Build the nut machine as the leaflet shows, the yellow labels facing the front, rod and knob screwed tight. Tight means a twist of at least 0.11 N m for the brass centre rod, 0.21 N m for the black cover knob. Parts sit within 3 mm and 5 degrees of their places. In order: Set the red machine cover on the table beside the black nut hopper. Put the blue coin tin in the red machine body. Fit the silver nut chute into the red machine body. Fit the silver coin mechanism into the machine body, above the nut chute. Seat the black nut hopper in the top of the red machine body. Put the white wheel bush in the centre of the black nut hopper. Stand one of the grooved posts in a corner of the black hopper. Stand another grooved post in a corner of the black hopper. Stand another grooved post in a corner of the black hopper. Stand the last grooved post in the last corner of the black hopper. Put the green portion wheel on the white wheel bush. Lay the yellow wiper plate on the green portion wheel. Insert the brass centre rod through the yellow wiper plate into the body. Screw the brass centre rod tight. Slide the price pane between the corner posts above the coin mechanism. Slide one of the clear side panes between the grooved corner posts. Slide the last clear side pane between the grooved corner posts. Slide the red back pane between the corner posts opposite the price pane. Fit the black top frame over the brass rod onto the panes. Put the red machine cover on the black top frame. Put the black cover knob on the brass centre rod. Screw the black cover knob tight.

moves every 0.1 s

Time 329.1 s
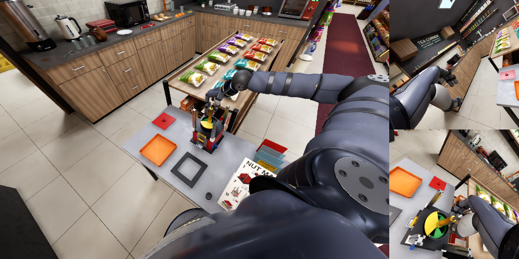C552 R516612374500600499434501575011t514534623i524561625m506560624r490541557l478542551e603549319 L366563282499582557502557418034t515478624i524429625m507429625r490460566l478461559e379567162 E473552

R499499499500539500500t507526489r500501499
R499499499501543500500
R499499500501548499500
R499499500500552499500e466500529
R498499500500553500500
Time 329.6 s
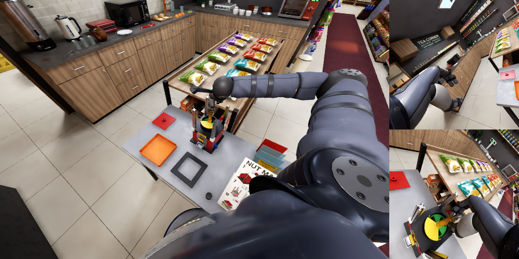C552 R516611374499600500515500599011t516534623i524561625m506559624r490542556l478542551e593549328 L366563282499582557502557418034t515478624i524429625m507429625r490460566l478461559e379566162 E473552

R499499501500553499500e455500529
R499499501500553499500
R499499501500546499500
R499499501500532499500e473500512
R500499501500518499500
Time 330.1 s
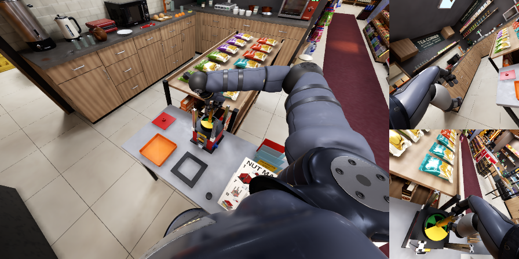C552 R516611374500600500580500559011t516534623i524561625m506559624r490542556l478542551e573550339 L366563282499582557502557418034t515478624i524429625m507429625r490460566l478461559e379566162 E473552

hold
R500499501500502500500
hold
hold
Rt502514495i499492497m500494497
R500499501500499500500t500501500i500500501m500500501
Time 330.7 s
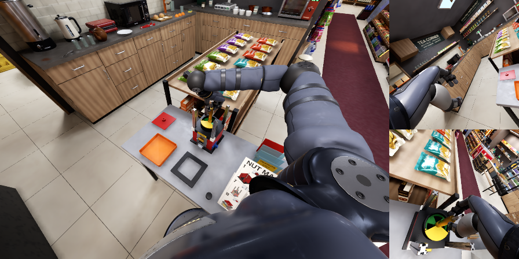C552 R516611374500600500583500556012t516533623i524561625m506559624r490542556l478542551e572550340 L366562282499582557502557418034t515478624i524429625m507429625r490460566l478461559e379566162 E473552

Rt500499500i500502500m500502500
R500499501500498500500t500498500i500503500m500503500
R500500500500495500500t500497499i500504499m500504499
R500500500500489500500t500494500i500505500m500506500r500499502l500499501
R501500500500473500500m500506501r500497503l500498504e519494492
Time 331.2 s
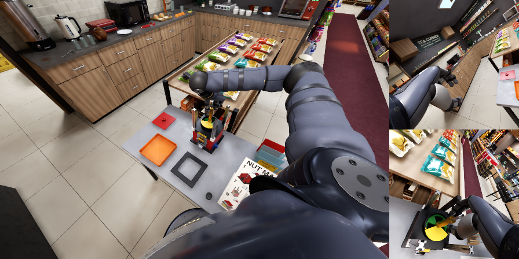C553 R516611374500600500573500568023t515527624i524567625m506565624r490541557l478541552e574550339 L366563282499582557502557418034t515478624i524429625m507429625r490460566l478461559e379566162 E473552

R501500500500456500500r500499506l500499503
R501499499500448500500r500500504l501499505
R501500499500447500500r500499503
R501500500500447500500r500500502l501499504e541498472
R500500500500448501500r500500502l500500502
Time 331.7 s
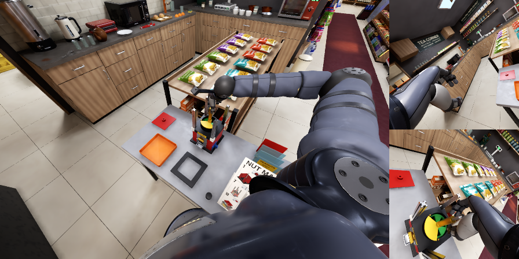C552 R516611374501600500486501599028t515525624i524568625m506568625r490540563l479539558e594549327 L366563282499582557502557418034t515478624i524429625m507429625r490460566l478461559e379567162 E473552

R500499500500453501500r500500502l500500502
R501500499500458501500r500500502e518496483 Le500500499
R501500500500461501500
R501500501500463501500
R500500501500465501500r500500501
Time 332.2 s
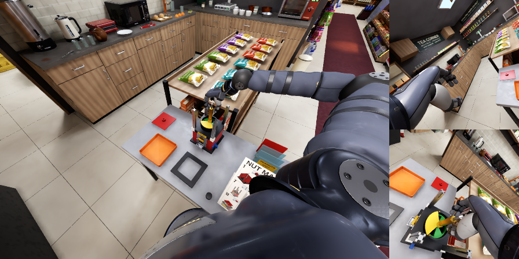C552 R516611374501600500421501561028t515525624i524568625m506568625r490540565l479539560e603547320 L366563282499582557502557418034t515478624i524429625m507429625r490460566l478461559e379566162 E473552

R500500501500466501500
R500500501500465500500
R500499500500464500500
R500499500500461500500e484510514 Le500500499
R500500500500454500500
